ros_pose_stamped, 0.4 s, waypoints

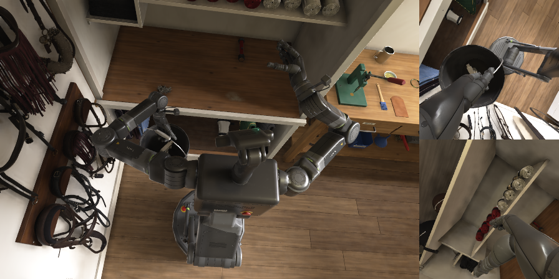R 388 -93 1523, 40 91 13, 91 -41 -1, 96, tips 15 -12 123, 21 106 124, 4 106 125, -13 107 122, -28 104 102. L 256 333 982, -85 21 -49, -38 40 83, 0, tips 64 -96 80, 23 -80 105, 5 -84 111, -13 -79 106, -32 -69 91. Camera -305 176 2212, 44 -7 -90, 5 -99 10
right_pose: {position: {x: 0.3877, y: -0.0926, z: 1.5235}, orientation: {x: -0.555, y: -0.357, z: -0.629, w: 0.411}}
right_gripper: {position: 0.0960}
right_thumb: {thumb_x: 0.0150, thumb_y: -0.0120, thumb_z: 0.1231}
right_index: {index_x: 0.0211, index_y: 0.1056, index_z: 0.1242}
right_middle: {middle_x: 0.0040, middle_y: 0.1063, middle_z: 0.1253}
right_ring: {ring_x: -0.0125, ring_y: 0.1067, ring_z: 0.1216}
right_little: {little_x: -0.0281, little_y: 0.1044, little_z: 0.1022}
left_pose: {position: {x: 0.2560, y: 0.3335, z: 0.9818}, orientation: {x: 0.421, y: -0.752, z: -0.348, w: 0.368}}
left_gripper: {position: 0.0000}
left_thumb: {thumb_x: 0.0643, thumb_y: -0.0958, thumb_z: 0.0797}
left_index: {index_x: 0.0230, index_y: -0.0804, index_z: 0.1049}
left_middle: {middle_x: 0.0048, middle_y: -0.0841, middle_z: 0.1109}
left_ring: {ring_x: -0.0129, ring_y: -0.0788, ring_z: 0.1060}
left_little: {little_x: -0.0318, little_y: -0.0687, little_z: 0.0910}

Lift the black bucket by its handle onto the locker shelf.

right_pose: {position: {x: 0.3874, y: -0.0928, z: 1.5236}, orientation: {x: -0.555, y: -0.357, z: -0.629, w: 0.411}}
left_pose: {position: {x: 0.2688, y: 0.2782, z: 1.0654}, orientation: {x: 0.532, y: -0.670, z: -0.293, w: 0.427}}
left_thumb: {thumb_x: 0.0642, thumb_y: -0.0960, thumb_z: 0.0788}
left_index: {index_x: 0.0233, index_y: -0.0795, index_z: 0.1044}
left_middle: {middle_x: 0.0049, middle_y: -0.0836, middle_z: 0.1107}
left_ring: {ring_x: -0.0127, ring_y: -0.0782, ring_z: 0.1062}
left_little: {little_x: -0.0313, little_y: -0.0672, little_z: 0.0906}
